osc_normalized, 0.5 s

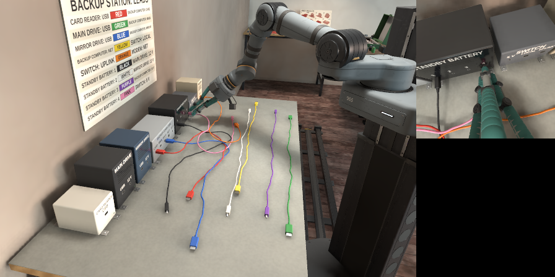R 458 -569 50, 59 -44 -67, -25 -90 36, 13. Base. Camera 900 618 552, -35 -82 -45, -92 39 1

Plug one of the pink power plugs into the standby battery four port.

[0.062, -0.043, -0.003, 0.000, 0.000, 0.000, 1.00, 0.000, 0.000, 0.000]
